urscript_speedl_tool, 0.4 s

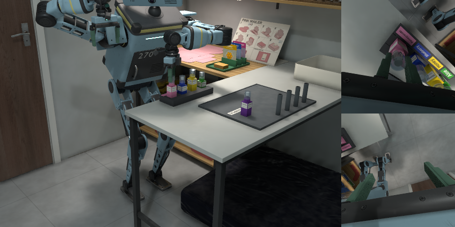R -304 397 1774, 0 100 0, -83 0 -56, 110. L 7 603 1854, 0 100 0, 35 0 94, 29. Base. Camera 736, 0 40 92, 100 0 0

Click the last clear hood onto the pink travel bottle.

speedl(in_tool([0.000, 0.000, 0.000, 0.00, 0.00, 0.00]), a=5) # right
rq_move(0) # right
speedl(in_tool([0.000, 0.000, 0.008, 0.00, 0.00, 0.00]), a=5) # left
rq_move(208) # left
set_base([0.000, 0.000, 0.000])
